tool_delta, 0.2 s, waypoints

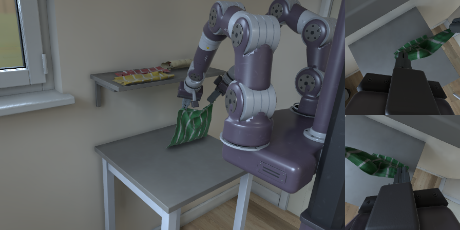R 199 398 1299, -50 80 33, 34 -17 93, 2. L 72 394 1188, -14 80 59, 99 15 3, 2. Base. Camera 1407, 2 35 94, 100 -5 0

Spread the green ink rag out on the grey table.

R517486485497498498498 L495482477502499503499 B500500500
